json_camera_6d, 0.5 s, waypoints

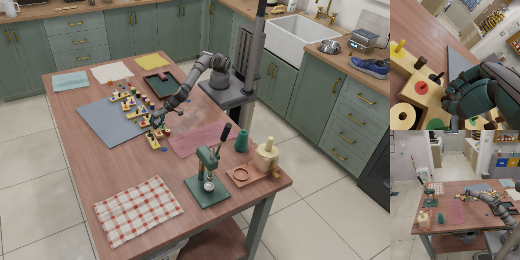R -208 -22 1608, -22 80 56, -93 0 -37, 8, tips 13 29 104, 20 50 105, 5 49 105. Base. Camera 1084, 4 -76 -65
{"arm": {"position": [-0.208, -0.022, 1.608], "rotation": [0.297, 0.601, -0.742, -0.930, 0.005, -0.368], "gripper": 0.008, "thumb": [0.013, 0.029, 0.104], "index": [0.020, 0.050, 0.105], "middle": [0.005, 0.049, 0.105]}, "base": [0.000, 0.000, 0.000]}

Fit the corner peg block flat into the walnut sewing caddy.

{"arm": {"position": [-0.206, -0.039, 1.593], "rotation": [0.297, 0.601, -0.742, -0.930, 0.005, -0.368], "gripper": 0.000, "thumb": [0.014, 0.040, 0.101], "index": [0.019, 0.044, 0.103], "middle": [0.005, 0.042, 0.102]}, "base": [0.000, 0.000, 0.000]}
